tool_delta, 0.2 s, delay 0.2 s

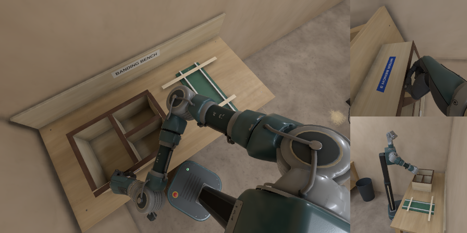R -183 703 -14, -17 79 59, -96 0 -28, 0, tips 17 38 105, 20 49 106, 6 45 63, -10 43 56, -22 42 51. Base. Camera 1645, 4 95 32, 100 -4 0

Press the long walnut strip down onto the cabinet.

R527586488497497495500t501506498i501497499m500500501r500499500l500500500 B500500500
